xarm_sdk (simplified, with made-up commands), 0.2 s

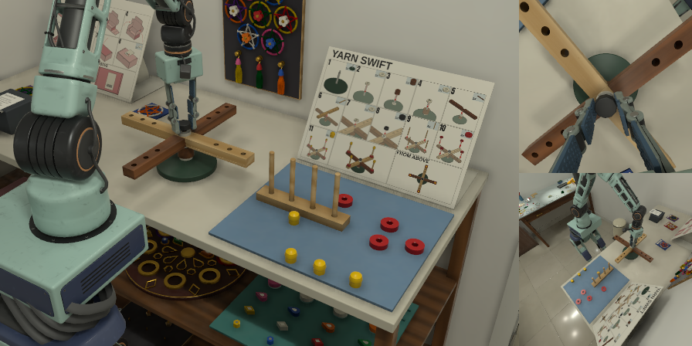R 508 114 910, 0 -1 -100, -89 46 0, 32. Base. Camera -554 -721 1610, 73 43 -54, 50 -86 0
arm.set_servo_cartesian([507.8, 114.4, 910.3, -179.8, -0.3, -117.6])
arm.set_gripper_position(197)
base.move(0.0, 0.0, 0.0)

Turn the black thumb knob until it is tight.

arm.set_servo_cartesian([508.7, 117.8, 911.4, -179.6, 0.2, -145.4])
arm.set_gripper_position(168)
base.move(-0.1, 0.1, 0.0)
